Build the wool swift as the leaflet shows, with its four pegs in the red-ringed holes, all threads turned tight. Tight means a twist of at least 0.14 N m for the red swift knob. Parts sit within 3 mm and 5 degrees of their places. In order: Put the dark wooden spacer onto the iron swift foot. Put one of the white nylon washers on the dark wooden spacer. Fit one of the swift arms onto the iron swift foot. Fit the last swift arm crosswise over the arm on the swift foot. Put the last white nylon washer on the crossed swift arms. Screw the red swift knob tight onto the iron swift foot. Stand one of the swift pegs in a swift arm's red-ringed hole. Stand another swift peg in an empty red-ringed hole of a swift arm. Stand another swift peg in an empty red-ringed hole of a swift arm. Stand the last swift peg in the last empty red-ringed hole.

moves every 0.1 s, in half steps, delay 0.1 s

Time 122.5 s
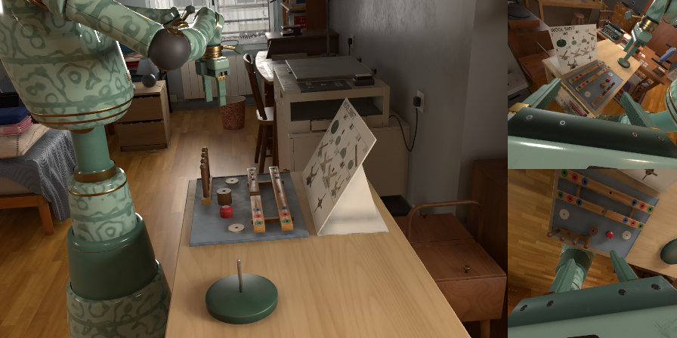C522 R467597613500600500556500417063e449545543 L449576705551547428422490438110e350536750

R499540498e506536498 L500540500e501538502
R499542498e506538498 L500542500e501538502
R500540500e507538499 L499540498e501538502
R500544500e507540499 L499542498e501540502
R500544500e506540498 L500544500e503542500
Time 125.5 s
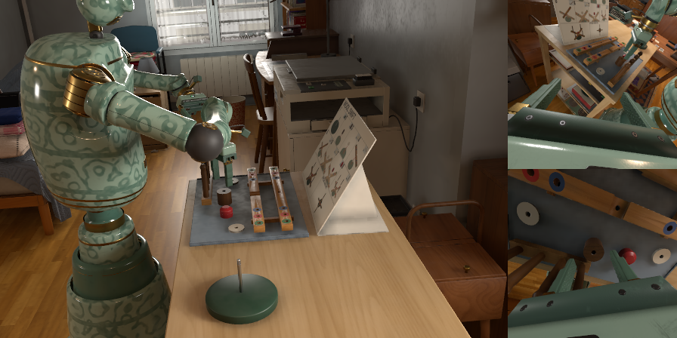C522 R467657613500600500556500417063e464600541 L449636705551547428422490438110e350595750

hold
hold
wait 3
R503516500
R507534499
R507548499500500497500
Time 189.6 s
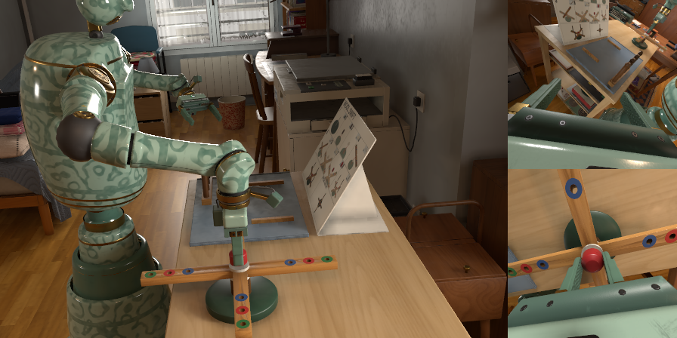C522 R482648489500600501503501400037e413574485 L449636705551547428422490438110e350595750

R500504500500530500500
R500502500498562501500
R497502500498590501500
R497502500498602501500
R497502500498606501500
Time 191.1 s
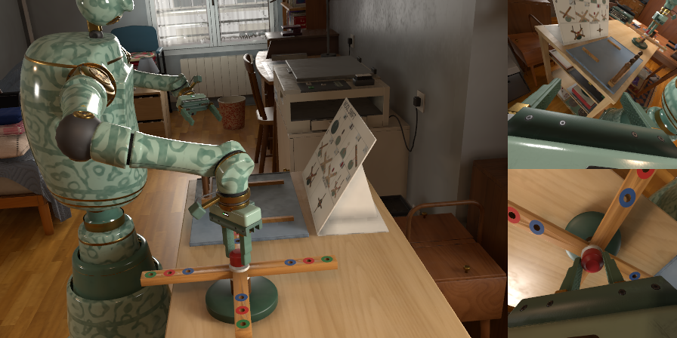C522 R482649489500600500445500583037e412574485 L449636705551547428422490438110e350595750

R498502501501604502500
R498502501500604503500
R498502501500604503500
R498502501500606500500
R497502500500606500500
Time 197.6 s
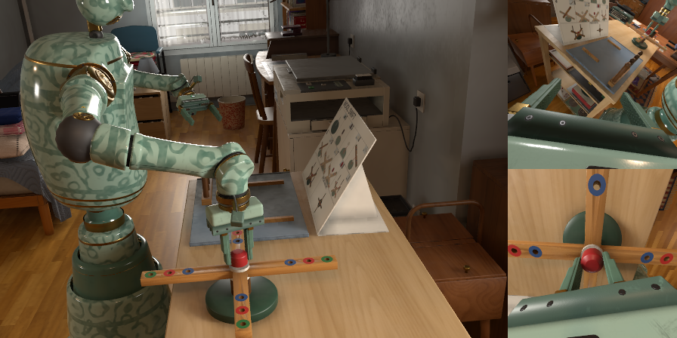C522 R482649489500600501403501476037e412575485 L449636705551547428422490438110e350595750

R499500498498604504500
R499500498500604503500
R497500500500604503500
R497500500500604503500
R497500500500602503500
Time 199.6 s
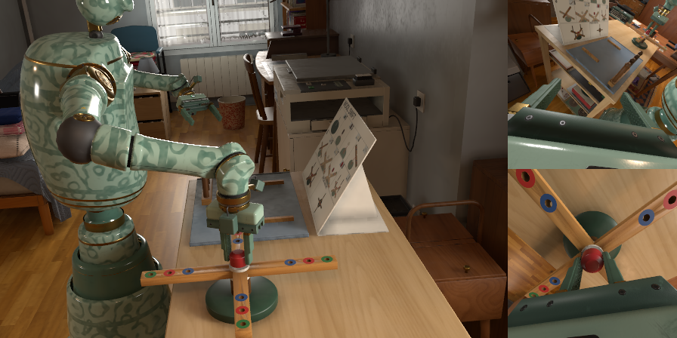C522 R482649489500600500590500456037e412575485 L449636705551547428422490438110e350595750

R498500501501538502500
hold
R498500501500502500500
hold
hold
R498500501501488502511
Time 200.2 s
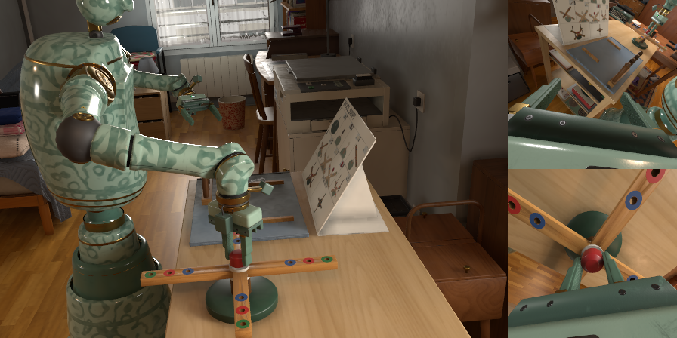C522 R482650489500600500577500436037e412575485 L449636705551547428422490438110e350595750

R498500501501470502500
R498500501500438500500
R499498498500412500500
R499498498500398500500
R500498500502396499500
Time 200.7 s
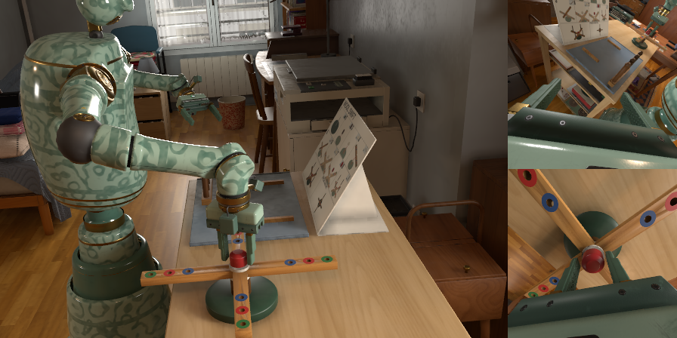C522 R482650489499600500596501473048e412575485 L449636705551547428422490438110e350595750

R500498500502396499500
R500500500502398499500
R500500500500398500500
R500500500500396500500
R500500500502396499500
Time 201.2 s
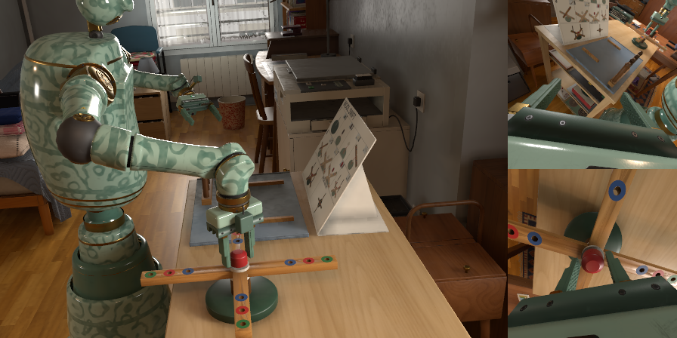C522 R482650489500600500577500564048e412575485 L449636705551547428422490438110e350595750

R499498498502396499500
R499498498500398500500
R498500501500396500500
R500500500500396500500
R500498500502396499500
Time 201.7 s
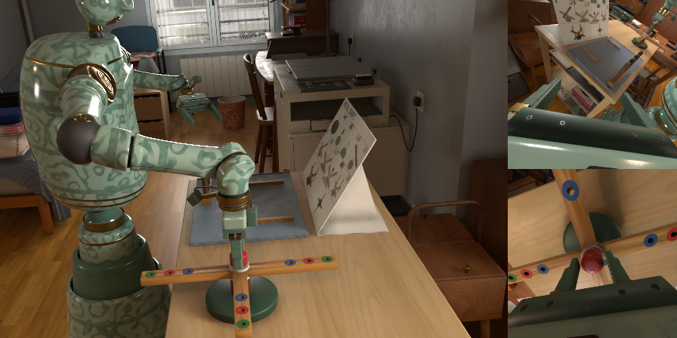C522 R482650489499600500481500598048e412576485 L449636705551547428422490438110e350595750

R500500500502396499500
R499500498502398499500
R499500498500396500500
R500498500500396500500
R498498501502396499500
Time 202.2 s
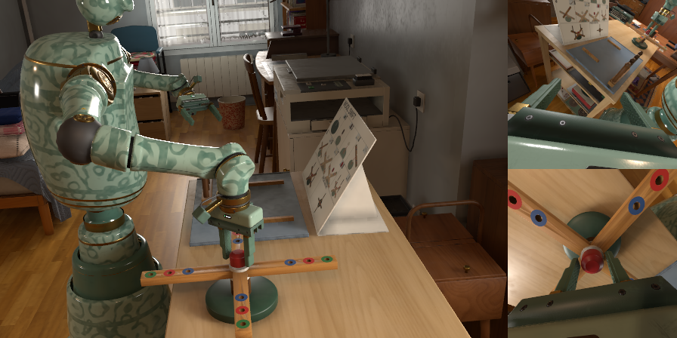C522 R482650489499600500409499540048e413576485 L449636705551547428422490438110e350595750

R500500500502398499500
R500500500500396497500
R500500500502396499500
R499498498500398500500
R500498500500396500500
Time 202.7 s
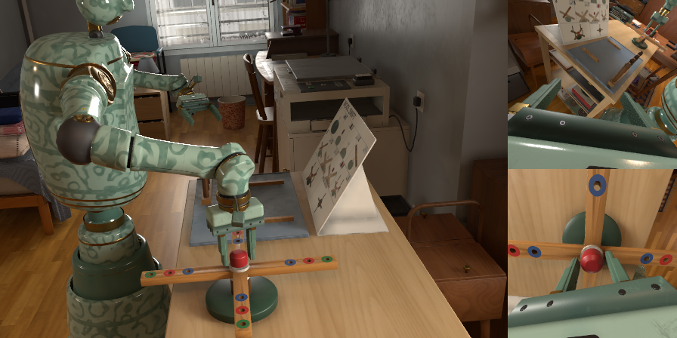C522 R482650489500600501410500457048e412576485 L449636705551547428422490438110e350595750

R500500500502398499500
R498500501502398499500
R498500501502396499500
R500498500502398499500
R500500500502414499500
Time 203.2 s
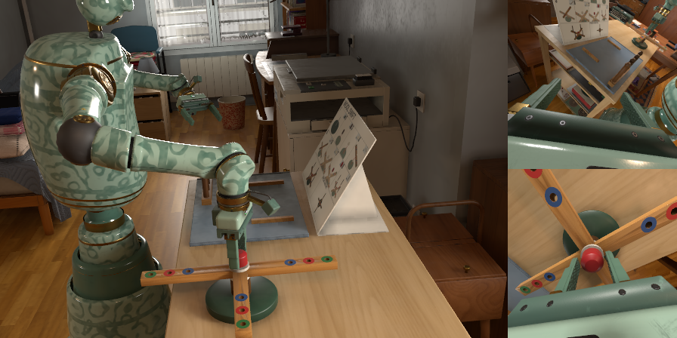C522 R482650489499600500484500401048e412576485 L449636705551547428422490438110e350595750

R500500500500434500500
R500498500500464500500
hold
R499500498500498500500
hold
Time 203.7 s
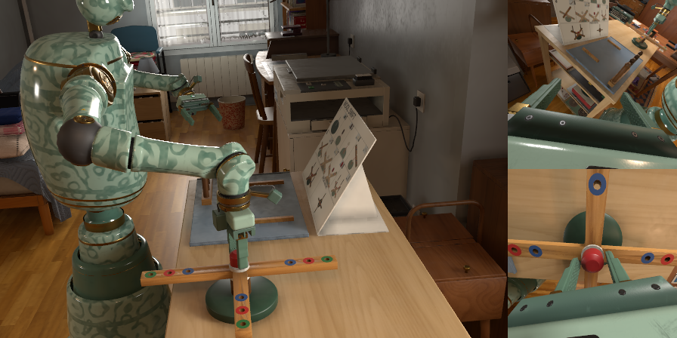C522 R482649489499600500534501406048e412576485 L449636705551547428422490438110e350595750

hold
R498498501500514500460
R498498501500532500460
R500500500500560500462
R500500500500588500500
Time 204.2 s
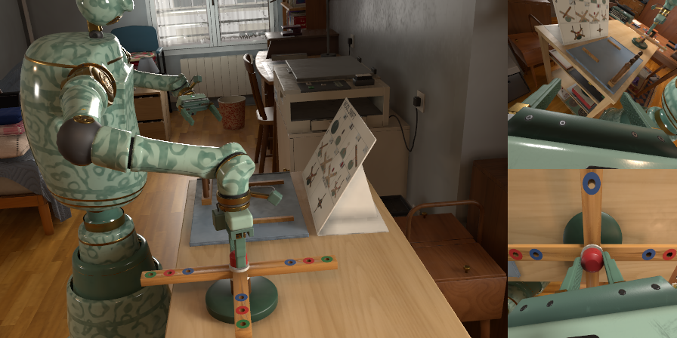C522 R482650489499600500523501403037e412576485 L449636705551547428422490438110e350595750

R500500500497602500500
R500500500498604501500
R500500500498602501500
R500500500498602501500
R499500498498604501500
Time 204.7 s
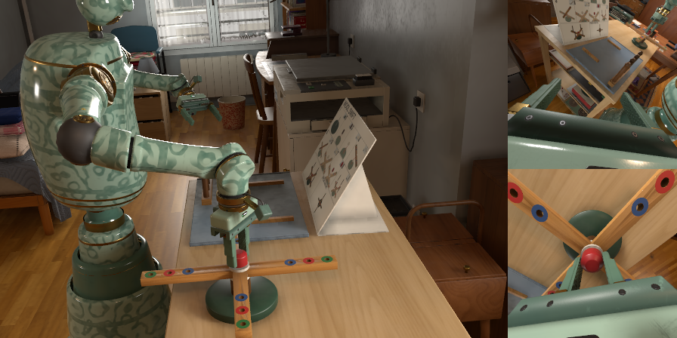C522 R482650489500600501439500421037e412576485 L449636705551547428422490438110e350595750

R499500498498604501500
R499500498498602501500
R499500498497602502500
R499500498498604504500
R499500498500604503500
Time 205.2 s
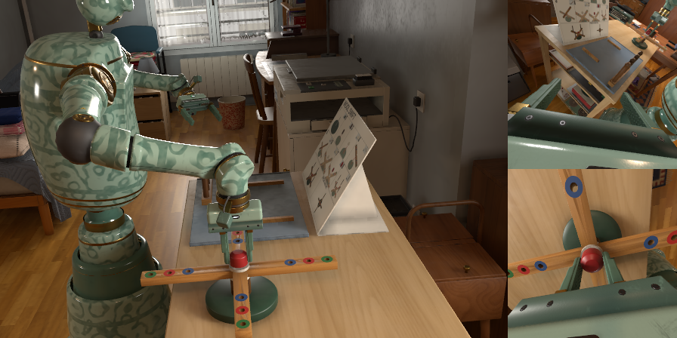C522 R482650489500600500400500505037e412576485 L449636705551547428422490438110e350595750

R499500498498604501500
R497500500498604501500
R497500500500604503500
R497500500501602502500
R497500500500604500500
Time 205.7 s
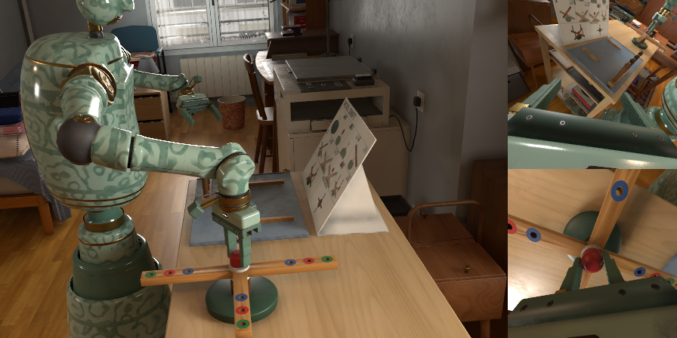C522 R482650489500600500456500590037e412576485 L449636705551547428422490438110e350595750

R497500500500604503500
R497500500500604503500
R497500500498602501500
R497500500500602500500
R496500501498604501500
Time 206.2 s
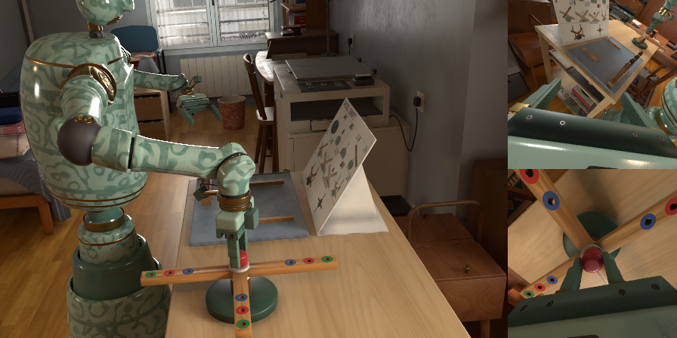C522 R482650489500600500540500592037e412576485 L449636705551547428422490438110e350595750

R496500501498604501500
R496500501498604501500
R498500501500602503500
R498500501501602502500
R498500501498604501500
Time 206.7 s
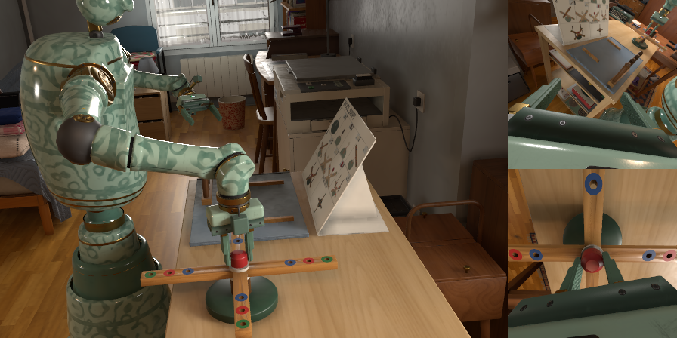C522 R482650489500600500598500519037e412576485 L449636705551547428422490438110e350595750

R498500501498602501500
R498500501500586500500
R498500501501566502500
R498500501501538502500
hold
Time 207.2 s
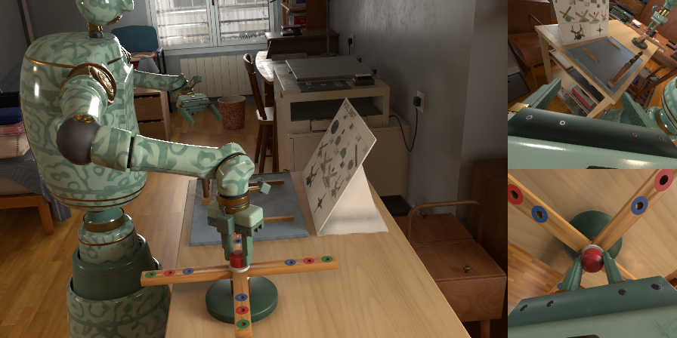C522 R482650489500600500581500441037e412576485 L449636705551547428422490438110e350595750

hold
hold
R498500501500488500512
R498500501500470500500
R500498500500438500500
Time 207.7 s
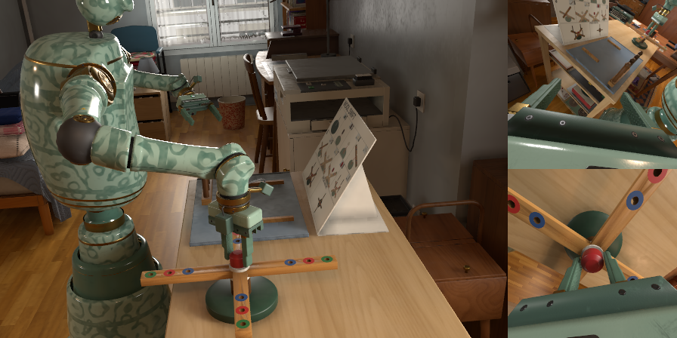C522 R482650489500600500579500439049e412576485 L449636705551547428422490438110e350595750

R500498500503412500500
R500500500503400500500
R500500500502396499500
R499498498499396498500
R499498498500396500500
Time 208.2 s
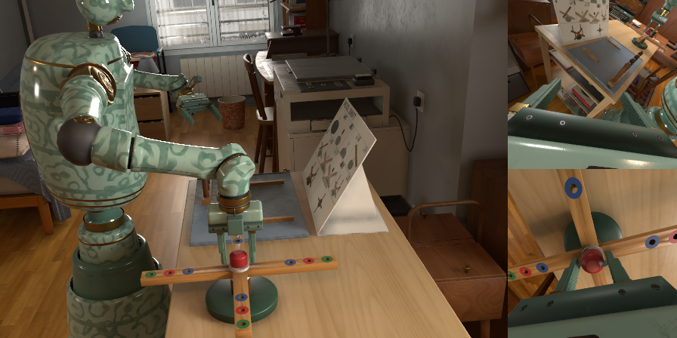C522 R482650489500600501599500512049e412576485 L449636705551547428422490438110e350595750

R500500500502396499500
R500500500502398499500
R499498498500398500500
R498498501500396500500
R498500501502396499500
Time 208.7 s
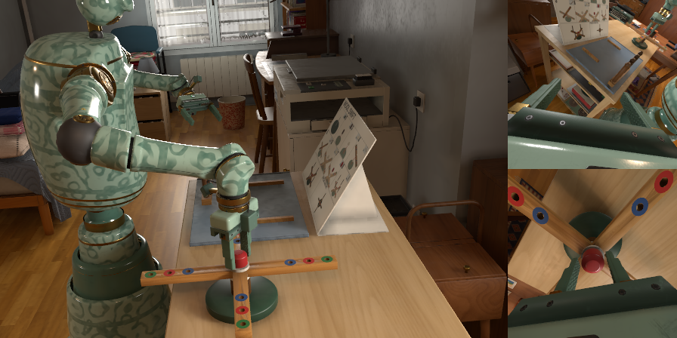C522 R482650489500600500547500588049e412576485 L449636705551547428422490438110e350595750

R500500500502396499500
R500500500500396500500
R500500500500396500500
R500500500502398499500
R500498500502398499500
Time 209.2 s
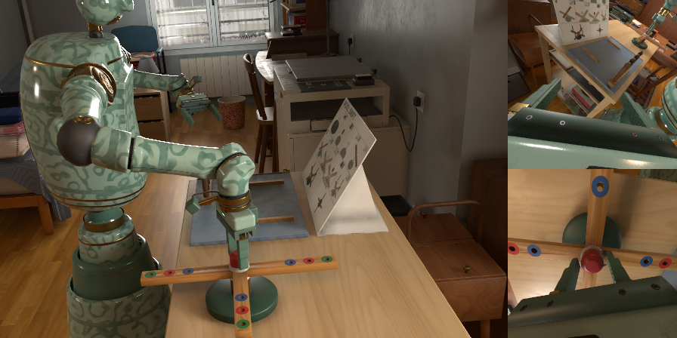C522 R482650489499600500453500588049e412576485 L449636705551547428422490438110e350595750

R499498498500398500500
R500500500500396500500
R500500500502396499500
R498500501502396499500
R497498500502398499500
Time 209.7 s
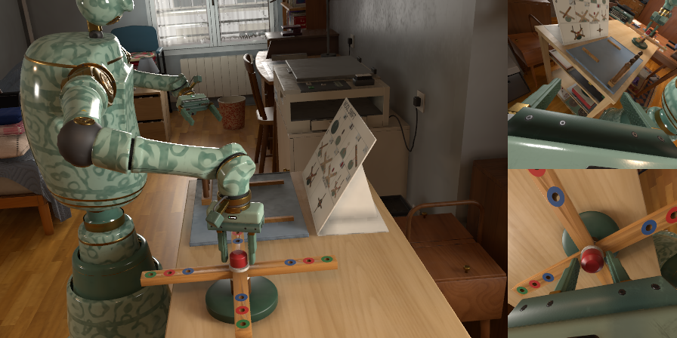C522 R482650489499600500401499512049e412577485 L449636705551547428422490438110e350595750

R500498500502396499500
R500500500500398497500
R500500500500398497500
R500498500500396500500
R500500500500396500500
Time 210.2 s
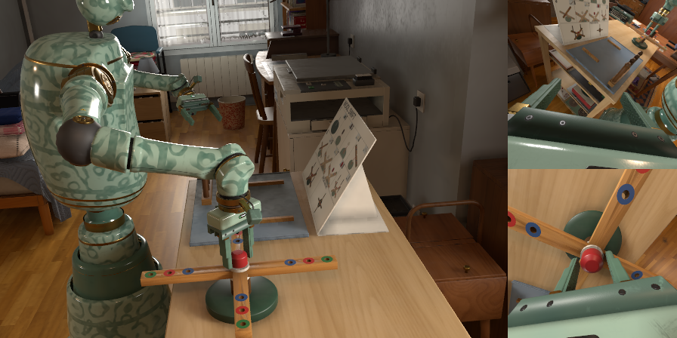C522 R482650489500600500440500420049e412577485 L449636705551547428422490438110e350595750

R500500500502396499500
R500498500502400499500
R500498500502414499500
R498500501500434500500
R498500501500462500500
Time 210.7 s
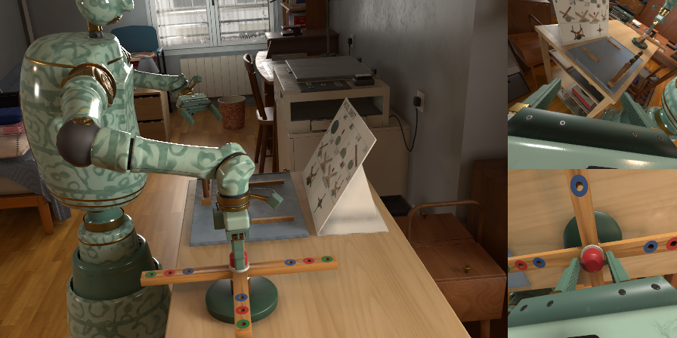C522 R482650489500600500524500403049e412577485 L449636705551547428422490438110e350595750

hold
hold
hold
R499500498500514500460
R499500498500530500460
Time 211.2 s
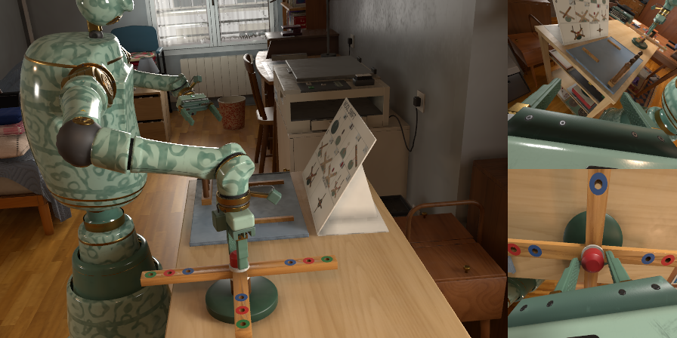C522 R482650489500600500534500406049e412577485 L449636705551547428422490438110e350595750

R500500500500560500460
R500500500498588501490
R500500500498602501490
R500500500498604501490
R500500500498604501500
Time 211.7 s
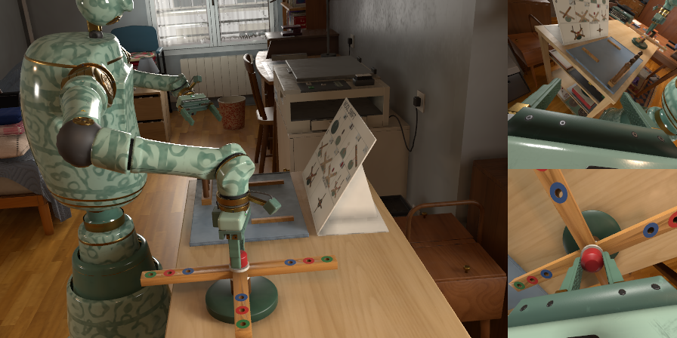C522 R482650489499600501464500407037e412577485 L449636705551547428422490438110e350595750

R499500498498604501500
R499500498498604501500
R499500498498602501500
R499500498497602502500
R499500498497604502500
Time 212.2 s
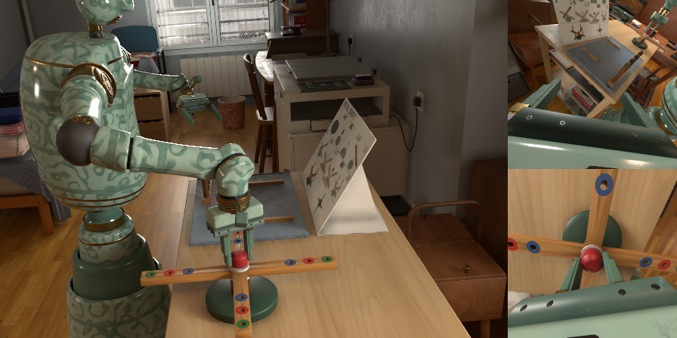C522 R482650489500600501406501467037e412576485 L449636705551547428422490438110e350595750

R499500498498604501500
R499500498500602503500
R499500498500602503500
R497500500500604503500
R497500500500604503500
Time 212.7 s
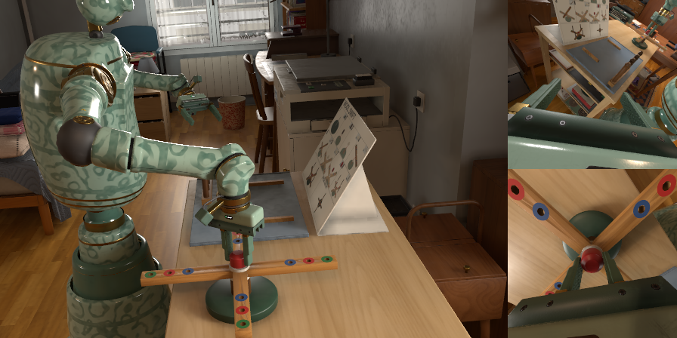C522 R482650489500600500419500558037e412577485 L449636705551547428422490438110e350595750

R497500500500604503500
R497500500500604503500
R497500500498602501500
R497500500500604500500
R497500500500604500500
